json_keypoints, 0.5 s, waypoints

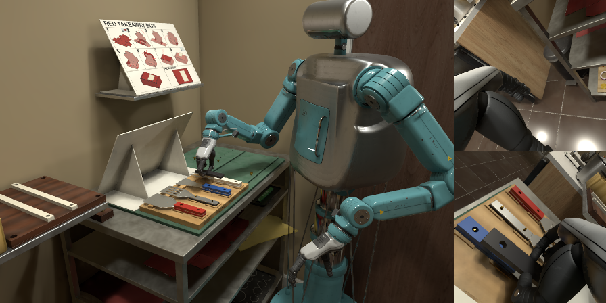R 470 -132 944, 0 -2 -100, 70 71 -1, 11, tips 18 29 106, 18 65 108, 7 45 63. L 270 330 804, 0 0 -100, -100 0 0, 96, tips 15 12 123, 21 -106 124, 4 -106 125. Base. Camera 699 999 1432, -25 -91 -32, -96 26 0
{"right": {"points": [470.9, -130.3, 1064.2, 459.6, -143.3, 944.5, 481.3, -121.4, 944.0], "thumb": [17.7, 28.8, 106.4], "index": [18.3, 64.6, 107.5], "middle": [6.7, 44.7, 63.1]}, "left": {"points": [269.9, 329.9, 924.5, 211.9, 330.0, 804.4, 327.9, 330.0, 804.5], "thumb": [15.2, 12.0, 123.1], "index": [21.2, -105.6, 124.2], "middle": [4.1, -106.2, 125.3]}, "base": [0.0, 0.0, 0.000]}

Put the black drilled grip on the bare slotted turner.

{"right": {"points": [515.3, -28.6, 1052.2, 508.4, -35.7, 932.2, 522.5, -21.5, 932.2], "thumb": [17.2, 35.4, 103.5], "index": [18.7, 56.9, 104.5], "middle": [6.8, 44.7, 63.0]}, "left": {"points": [269.4, 329.8, 924.5, 211.4, 329.8, 804.5, 327.4, 329.8, 804.5]}, "base": [0.3, 0.3, 0.000]}
